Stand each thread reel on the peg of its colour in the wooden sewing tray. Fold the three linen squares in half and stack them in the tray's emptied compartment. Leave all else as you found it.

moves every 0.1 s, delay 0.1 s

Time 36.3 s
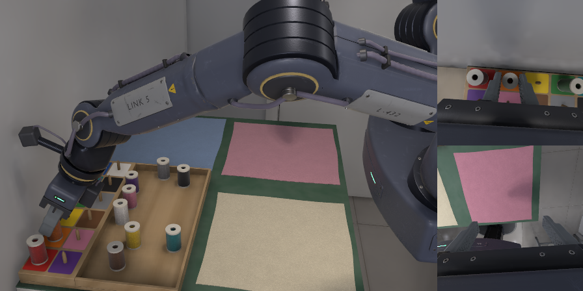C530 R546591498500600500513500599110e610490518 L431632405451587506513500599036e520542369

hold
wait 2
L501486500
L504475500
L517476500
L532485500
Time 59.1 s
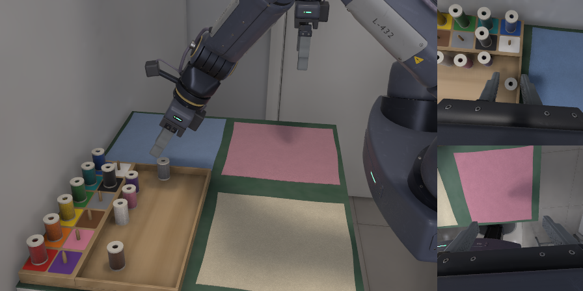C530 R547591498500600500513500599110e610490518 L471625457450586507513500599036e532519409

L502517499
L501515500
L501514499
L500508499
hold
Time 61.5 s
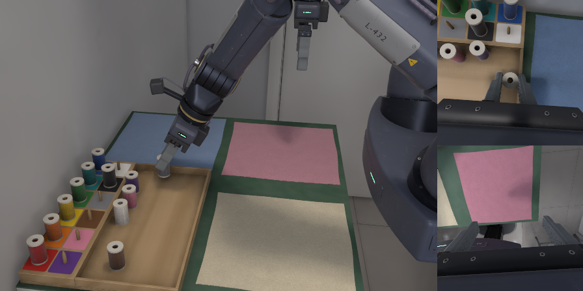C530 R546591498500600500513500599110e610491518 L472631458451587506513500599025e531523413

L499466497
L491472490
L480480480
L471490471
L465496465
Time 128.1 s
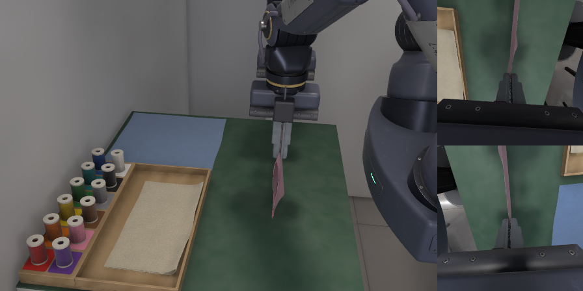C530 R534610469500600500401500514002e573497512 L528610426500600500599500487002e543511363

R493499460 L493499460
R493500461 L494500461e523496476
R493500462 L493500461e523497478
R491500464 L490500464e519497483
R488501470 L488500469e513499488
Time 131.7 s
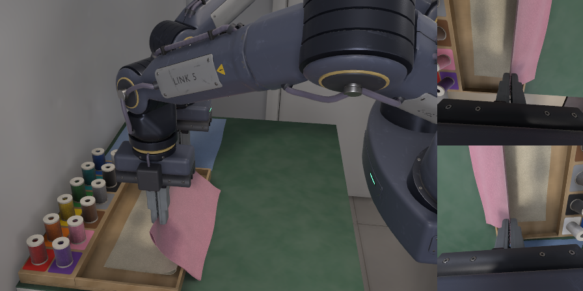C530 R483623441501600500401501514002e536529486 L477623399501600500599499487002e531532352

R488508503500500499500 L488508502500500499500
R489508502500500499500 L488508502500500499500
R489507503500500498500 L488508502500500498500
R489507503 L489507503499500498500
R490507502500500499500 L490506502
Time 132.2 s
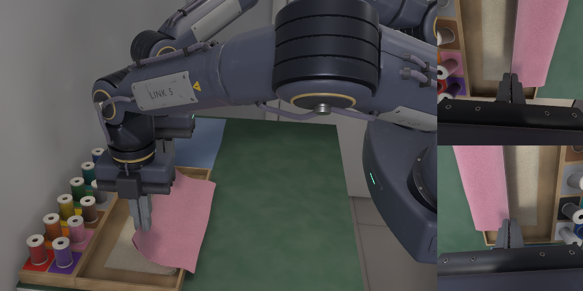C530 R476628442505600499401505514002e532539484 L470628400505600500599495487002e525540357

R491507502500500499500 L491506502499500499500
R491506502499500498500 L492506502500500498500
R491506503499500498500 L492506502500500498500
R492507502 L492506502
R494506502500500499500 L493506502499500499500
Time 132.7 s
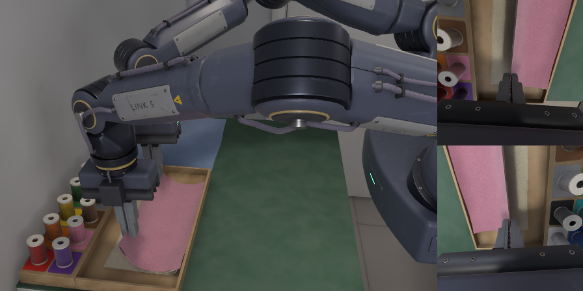C530 R470632443508600498401508514002e529547481 L464632400508600499599492486002e521545361

R495505502500500499500 L494506501
R496506502500500499500 L495505501500500499500
R497506501500500499500 L496505501500500499500
R498503501 L498503501
hold
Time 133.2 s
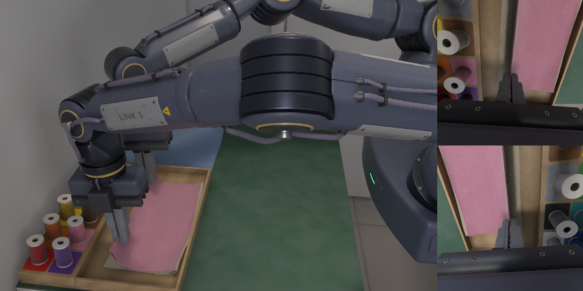C530 R467635443510599498401510514002e528553479 L461635401510599499599490487002e519549364

hold
hold
R500499501500500500510 L500499501500500500510
R499500501500500501511 L499499501500500501511
R499500501 L499499501
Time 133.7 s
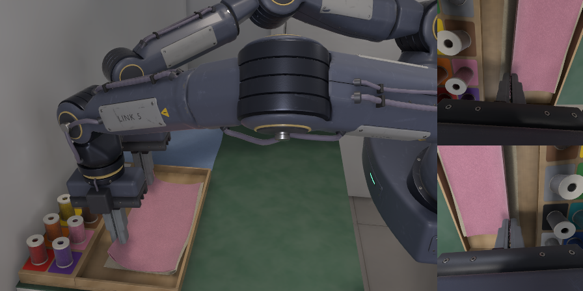C530 R466635443510599498401510514002e528554478 L461636401510600499599490487002e519550364

R500499501500500501515 L499499500500500501517
R500499501500500501500 L499499501500500501500e499505499
R499498501500500501507 L499498501500500502507
R499497501500500501500 L499498501
R500497501500500502500 L499497501
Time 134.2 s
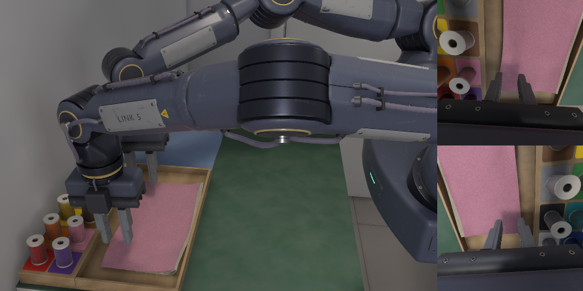C530 R465635443508600499401508514026e528554478 L460635401507600499599492487026e519550364

R501494501 L500494501500500502500
R501492501500500502504 L501491501500500503504
R501491501501500502500 L501491500
R501491501501500503500 L501491501501500502503
R502489501500500503500 L501488501501500502500
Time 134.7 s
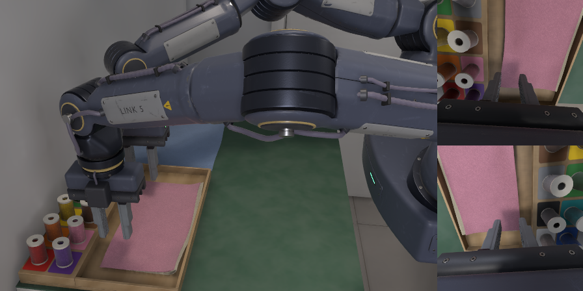C530 R465632443505600500401505514030e528550479 L459632401505600499599495487033e520548363

R503487501500500503506 L502486501500500503503
R502485501 L503485500500500503500
R502485500500500502500 L503486500500500502500
R502490500 L502491500500500501500
hold
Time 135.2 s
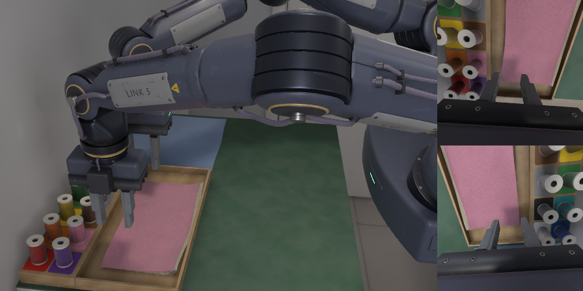C530 R465626443500600500401500514036e530543481 L460626401500600500599500487036e522542361

L501499501
hold
R502500504 L501499504500500500503
R504500519 L504499519
R506500536500500501503e502490529 L506499536
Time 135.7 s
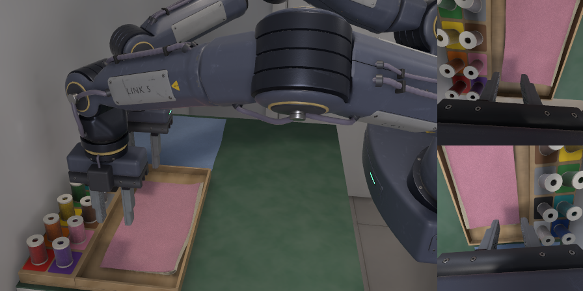C530 R466626446500600500401500513036e531541483 L460626404500600500599500487036e522542362

R507499546 L507500546
R507500546500500500505 L507500546
R507500543 L507500543e492506525
R507500544500500500506 L507500544500500500504
R507500545 L507500544
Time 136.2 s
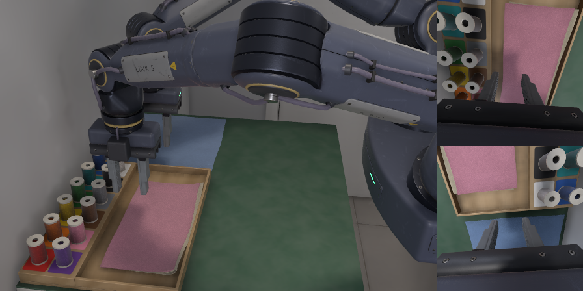C530 R468626467500600500401500514043e533536497 L463626425500600500599500487043e518543373

R507500543 L507500543
R507500544 L506501543
R507500544500500500503 L506500544501500501503
R507500544 L507500544
R507500544 L507500544e499513534
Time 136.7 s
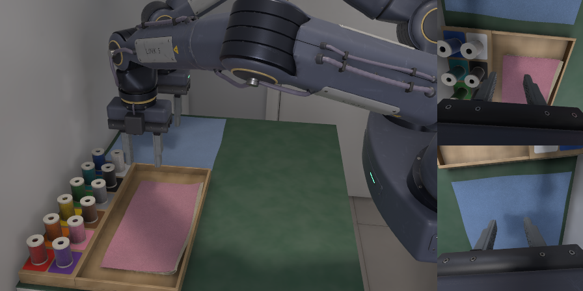C530 R471627491499600499401500514046e538532512 L465626449500600500599500487046e516546390

R507500543 L507500543
R507500542501500500503 L507501542500500500504
R507500541 L507500542
R507502541 L506502541
R505508533 L504508532
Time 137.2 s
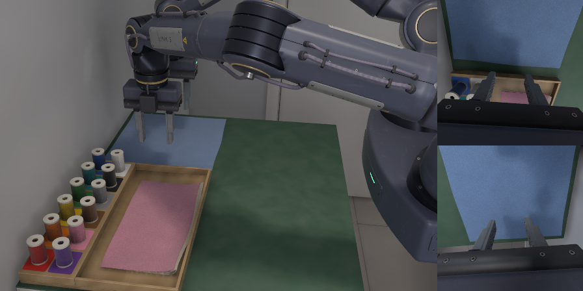C530 R475627514500600500401500514049e543531524 L468627472500600500599500487050e516552410

R502514522 L503515521
R501518510 L501518511
R500518503500500500500 L500518504
R500519499 L500519500
R499518500 L500519499
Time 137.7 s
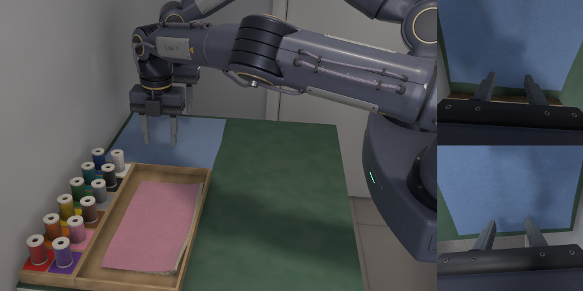C530 R475637523500600500401500514049e543537529 L469637481500600500599500487050e519561422

R500514499 L500514498
R501509499 L500509498
R501506499 L501506499
R501505500 L501505499
R501505499 L501504499
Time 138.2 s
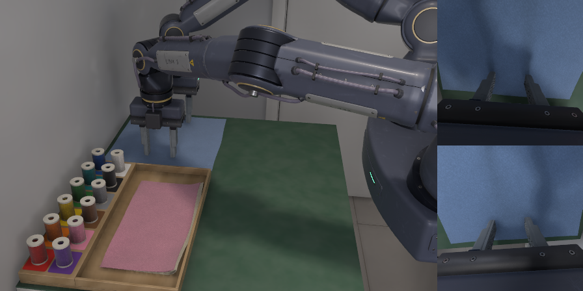C530 R475642523500600500401500514049e541540529 L469642481500600500599500487050e519564423

R501504499 L501504499
L501502499
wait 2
R501502499500500500496 L501502499500500500495
hold
L501502499500500500495
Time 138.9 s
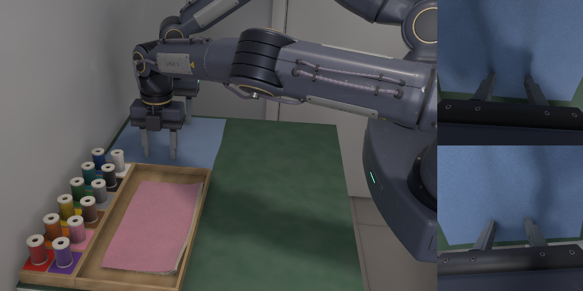C530 R475643523500600500401500514049e541541529 L468643481500600500599500487050e519565424

hold
R501502499500500500494 L501502499500500500495
hold
hold
hold
R501502499500500500495 L502502499500500500494
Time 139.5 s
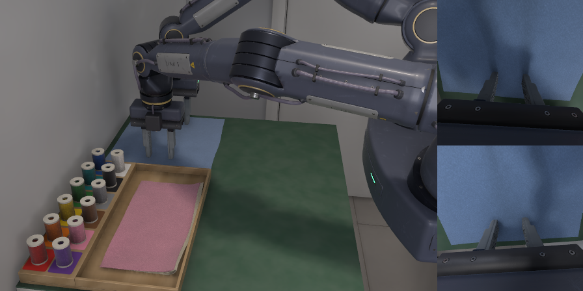C530 R475643523500600500401500514040e540542529 L468643481500600500599500487041e519566424

hold
hold
hold
R501502499500500500495 L501502499500500500496
hold
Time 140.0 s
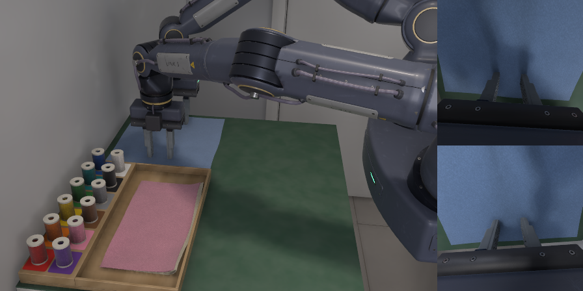C530 R475643523500600500401500514032e540542529 L468643481500600500599500487032e519565424

hold
hold
R501502499500500500495 L501502499500500500495
hold
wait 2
R501502499500500500495 L502502499500500500495
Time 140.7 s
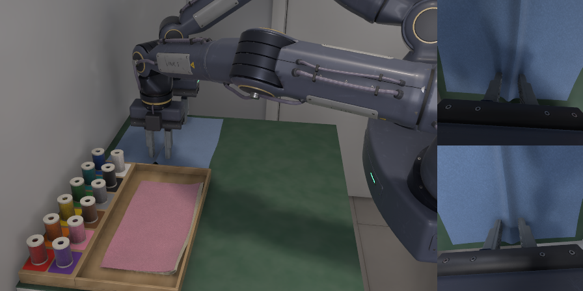C530 R475643523500600500401500514027e540542529 L468643481500600500599500487027e519566424

hold
hold
hold
R501502499500500500495 L501502499500500500495
hold
hold
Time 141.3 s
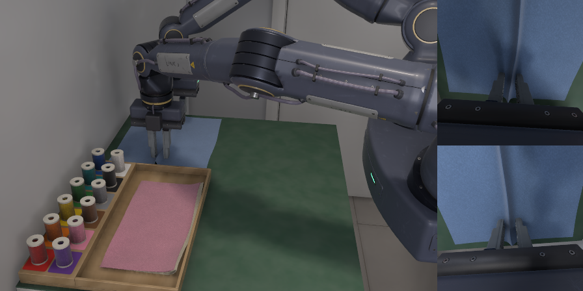C530 R475643523500600500401500514018e540542528 L468643481500600500599500487018e519565424

hold
R501502499500500500495 L501502499500500500495
hold
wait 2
R501502499500500500493 L502502498500500500493
R501502499500500500493 L502502498500500500493
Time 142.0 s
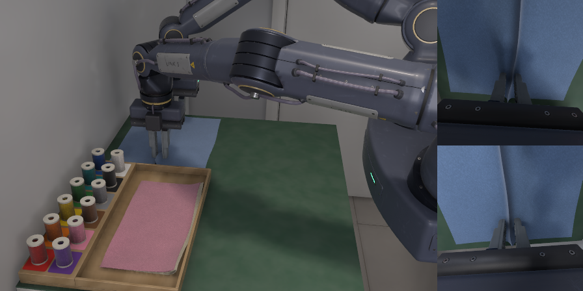C530 R475643523500600500401500514014e540542528 L468643481500600500599500487013e519566424

R502502499500500500495 L501502498500500500495
hold
hold
R501502499
hold
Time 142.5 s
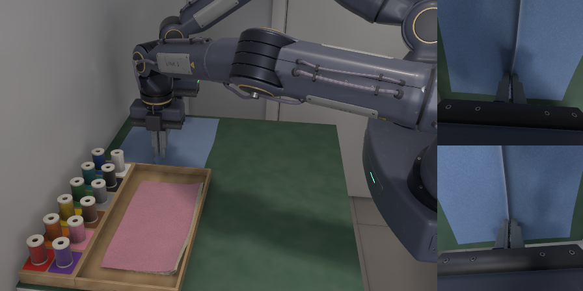C530 R475643523500600500401500514002e540541529 L468643481500600500599500487002e519565424

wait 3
R501492499500500501500 L501492499500500501500
R501483499 L501483499500500502500
R501475499500500502500 L501475498
R502475498500500502500 L502476498500500502500e499488493
R501476499500500502500 L502477499
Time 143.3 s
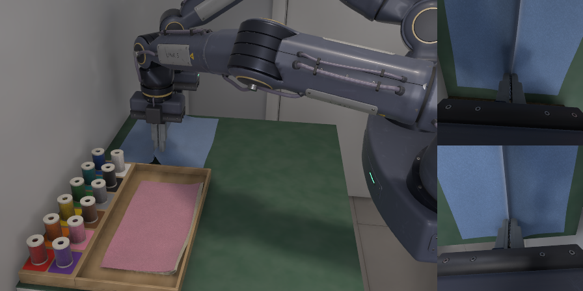C530 R475638523498600500401498514002e543537529 L468637481498600500599502487002e519560422

R501477499 L501477499500500502500
R500477499501500502500 L501476499
R501476499 L501476499501500502500
R502476499500500502500e508490503 L502476498501500502500
R503476498500500502500 L503477498
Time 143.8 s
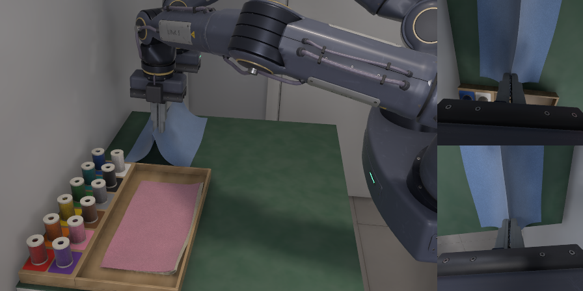C530 R475624523495600501401495514002e548528529 L469624481494600501599506487002e519551418

R504476498 L504477498500500501500
R505476497500499501500 L505476497500500502500
R507476496500499501500 L507476495
R510477494500500501500 L510477493
R513479489 L514479488
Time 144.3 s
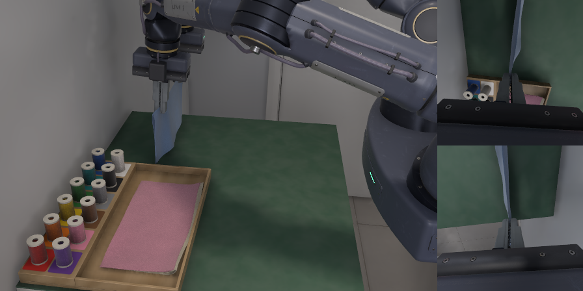C530 R477613522492600501401492513002e553522529 L470613480492600501599508487002e520544415

R517483483 L517483483
R521489476 L521489476
R523495471500500499500 L523496471500500499500e500484465
R523499470500500498500 L523499470500500498500
R524500469500500498500 L523500469
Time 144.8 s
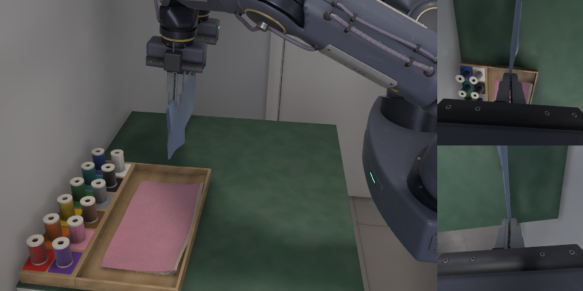C530 R486606512492600501401492513002e560513527 L480606470492600501599508487002e522533402

R525500470 L524500469500500498500
R524500471500500499500 L524500471
R523500471499500498500 L524500471499500498500
R523500471 L523500470499500498500
R523500470500500498500 L523500470
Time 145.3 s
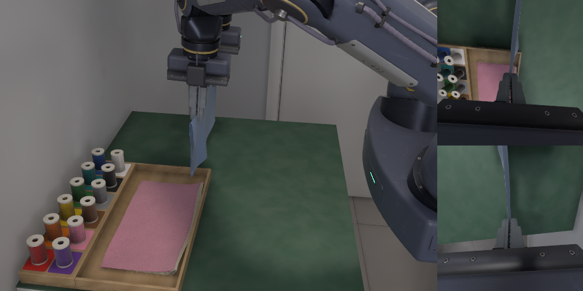C530 R500606495496600500401496513002e564506521 L493606453495600500599505487002e527523382

R523500470 L523499470500500498500e511491473
R524500469500500498500 L524499469e513491472
R525500469 L525500469500500498500
R524500469499500499500 L524500469
R523500470499500499500 L523500470499500498500
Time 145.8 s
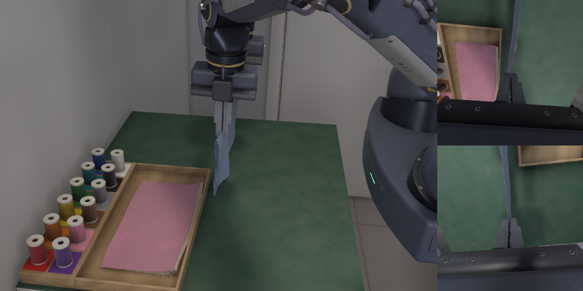C530 R511607480498600500401498513002e566503516 L504607438497600501599503487002e533518371

R521500470500500498500 L521501470
R519501470 L518501470
R515502471 L515502471500500499500
R512503472 L512502472
R510503471 L510503471
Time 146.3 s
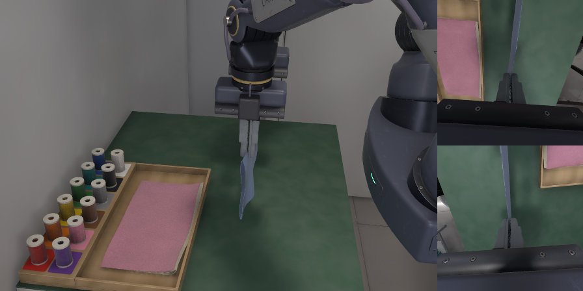C530 R521607465500600500401500514002e565502510 L515607422499600500599501487002e544512359

R509503471 L509503471e518495482
R508503470 L509503470e518495482
R507503471 L508503471e519495485
R503503473 L503503473
R499503476 L498503476
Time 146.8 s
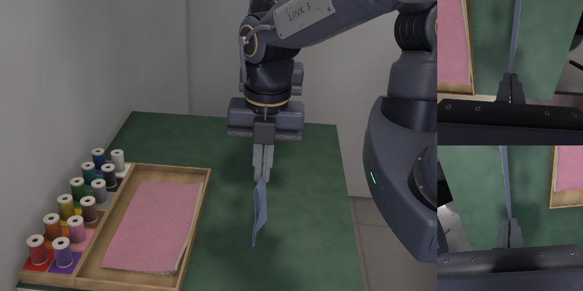C530 R525609449500600500401500514002e560503500 L519609407500600500599500487002e554509350

R493503480 L493503480
R489504485 L490503484
R486504489 L487504488
R484504491 L485504491
R483504495 L483504495
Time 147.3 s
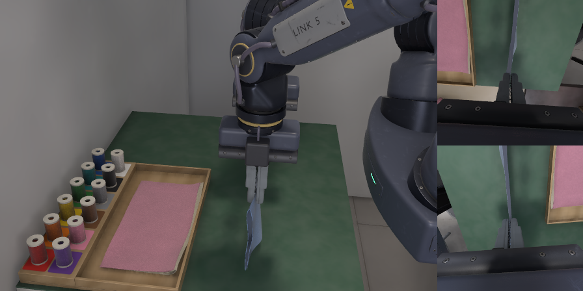C530 R520612438500600500401500514002e553508492 L514612396500600500599500487002e556510346

R482505499 L482505498
R482505502 L482505501
R482505503 L482505503
R482504504 L482504504
R482505504 L482504504
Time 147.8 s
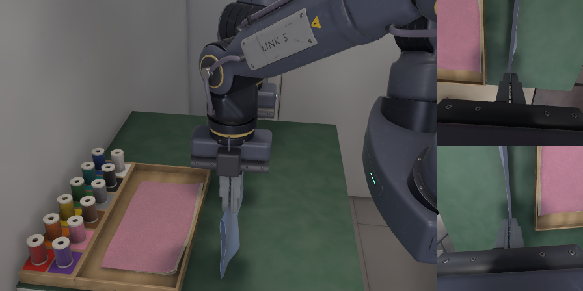C530 R510615437500600500401500513002e548513490 L504615395500600500599500487002e549516347

R482504503 L482504503500500501500
R483504503 L483504503
R483504503 L483503503
R483504504 L484503503e486514501
R484503504 L484503503e487513502
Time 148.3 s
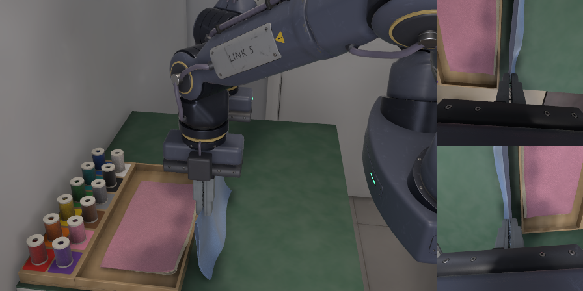C530 R501617439500600500401500514002e544517490 L495617397500600500599500487002e543520348

R484504503 L484504503
R484503503 L484503503
R485503503 L485503503
R491502502 L491501502
hold
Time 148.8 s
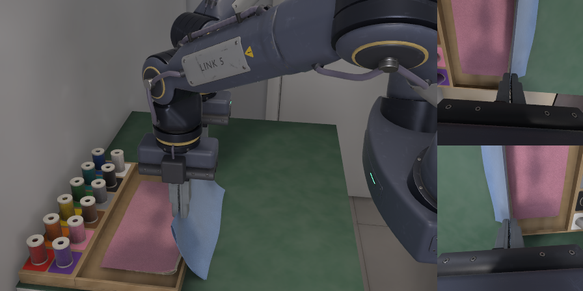C530 R492619440500600500401500513002e540522489 L486619398500600500599500487002e537525350

R501499501
hold
hold
hold
R495502502 L494502502500500499500
R488504502500500499500 L488505503
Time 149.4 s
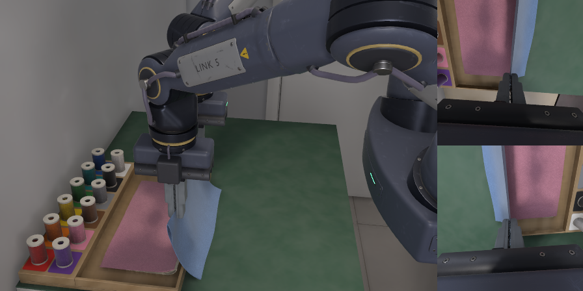C530 R491619440500600500401500514002e540523489 L485619398499600500599501487002e537526350

R485506503 L485507503
R486507503499500499500 L486506502
R487506503 L487505502499500499500
R486506503 L486506503
R487507503500500499500 L487507503500500499500
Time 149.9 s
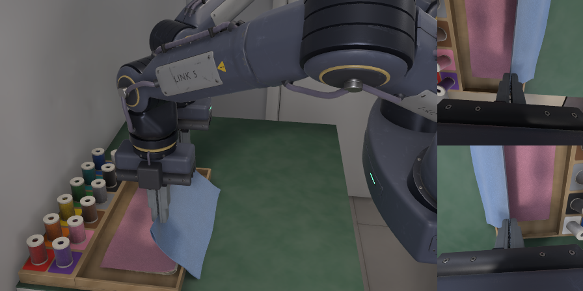C530 R483623441502600499401502513002e536529488 L478623399501600500599499487002e531531353

R488508503500500498500 L487507503500500499500
R488508502 L488508502500500499500
R488507502500500499500 L488508502499500499500
R489507502500500499500 L489507502499500498500
R490507502500500498500 L490506502
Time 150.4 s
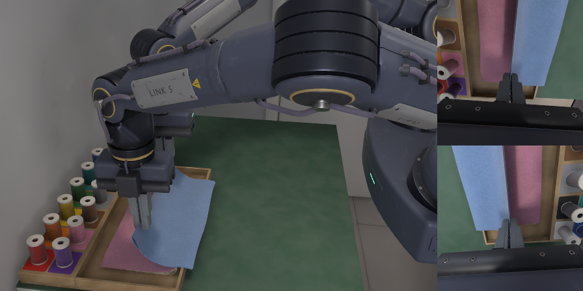C530 R476627442504600499401504513002e532537485 L470627400504600500599496487002e526538357

R490506502499500498500 L491506502500500498500
R491506502 L492506502
R492506503500500499500 L492506503499500499500
R493506502500500498500 L492506502499500499500
R494506502 L493506502500500498500
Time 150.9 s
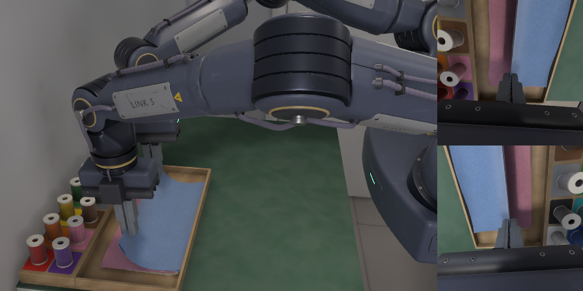C530 R470631443507600499401508513002e529545483 L465631401507600499599493487002e522544361

R495506501500500499500 L494506501
R495506502500500499500 L495505501
R495505501 L496504501499500499500
L498502501
hold
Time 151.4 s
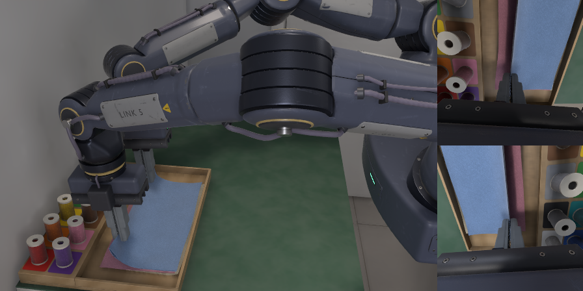C530 R467634443510599499401510513002e528553479 L461634401510599499599490486002e519548364

L501499501
hold
R501499501500500500510 L501500501500500500510
R500500501500500500507 L500500501500500501507
R499500501500500501512 L499499501500500501512
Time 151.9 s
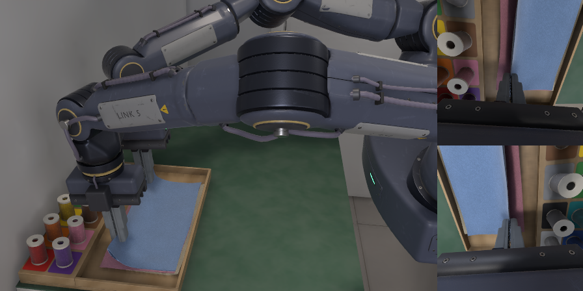C530 R466635443510600499401510513002e528553479 L461635401510599498599490487003e518549365

L499499501501500501500
R499499501500500501519 L499499501501500501509
R499498501500500501500 L499498501500500502500
R499498501500500501524 L499498501500500502512e499503499
R500497501500500502500 L500497501e500503498
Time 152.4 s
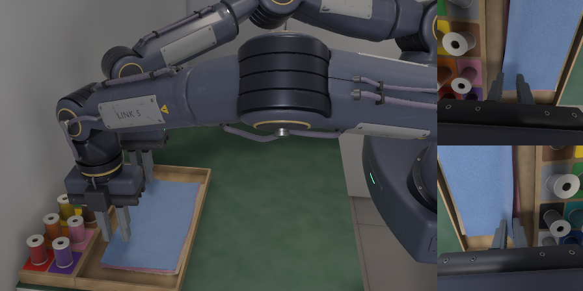C530 R465635443508600499401508513017e528554479 L459635402508600499599492486026e519549365

R500496501500500502504 L500496500500500501500
R501493501500500502500 L500493501500500502500
R501491501500500502500 L501491501500500503504
R501490501500500502500 L501490500
R502489501500500502505 L501488500500500502500
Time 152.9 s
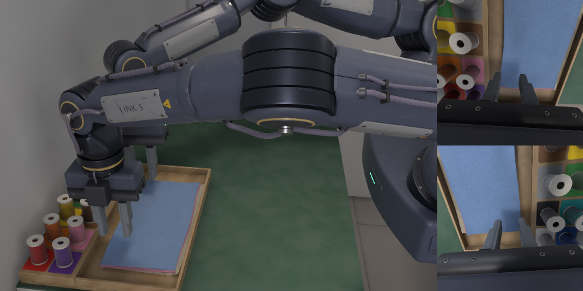C530 R465631444504600499401505513028e528549480 L459631401504600499599496486030e520546363

R503486501501500502500 L502486501501500502500
R503482501501500503503 L504483501501500503505
R504481500500500503500 L504481500500500503500
R505481501500500502507e504488507 L505480500500500502508
R509478502500500501500 L509477500
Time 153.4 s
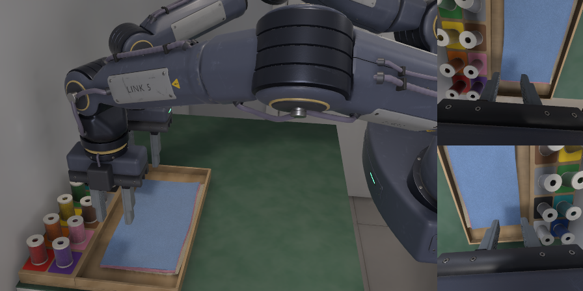C530 R466624443500600500401500513042e530543482 L460624401500600500599500486042e522541361

R514475503500500500508 L513474498500500500507
R519473504 L518473498
R523475505500500500510 L522476497500500500510
R530479506 L529479494e518481485
R538483506500500500510 L535483493500500500510
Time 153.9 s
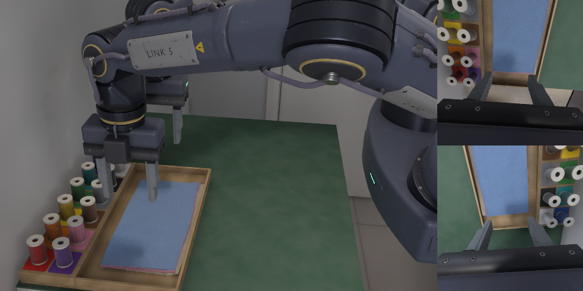C530 R474611445499600500401499513061e535530488 L468611400500600500599500486060e529531357

R543486506 L540486491
R544487506500500500510 L542487491500500500510
R543488506 L541488491
R544487506500500499510 L542488491500500499510
R543488506 L541487491
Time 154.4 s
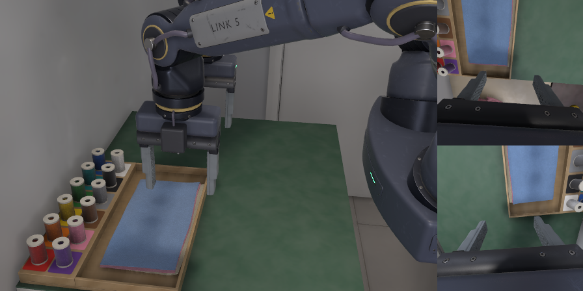C530 R497604448499600500401499513088e547513497 L489604395499600500599501486087e544518349

R543488506500500499509 L540487491500500499510e533480492
R544488506 L541488491e536480494
R544488506500500500510 L541488491500500500509e538478499
R543488506 L541488491e541477504
R539489506 L538489491
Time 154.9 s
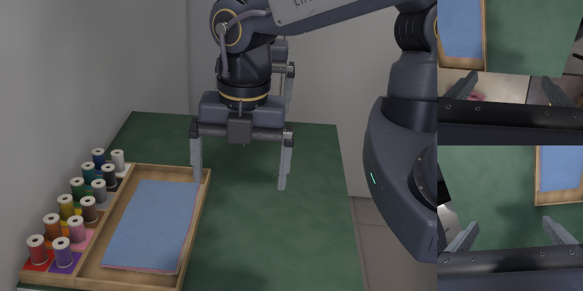C530 R519598451499600500401499513110e562502503 L511598390499600500599501486109e564506346

R525493504 L524493495
L508497499
hold
hold
hold
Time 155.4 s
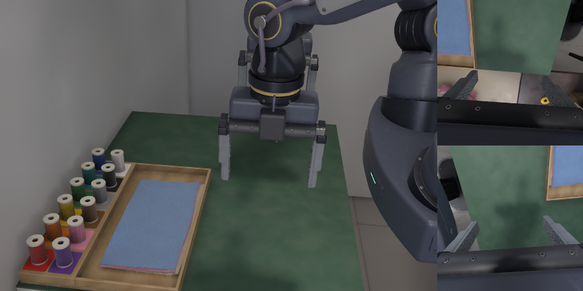C530 R528596453500600500401500513110e570498506 L519596388500600500599500486109e575499349

hold
hold
hold
hold
hold
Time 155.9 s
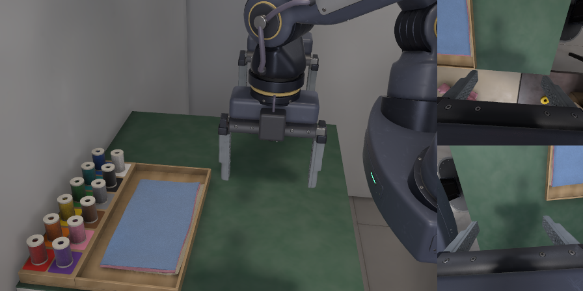C530 R528596453500600500401500513110e570498506 L519596388500600500599500486109e575499349

hold
hold
hold
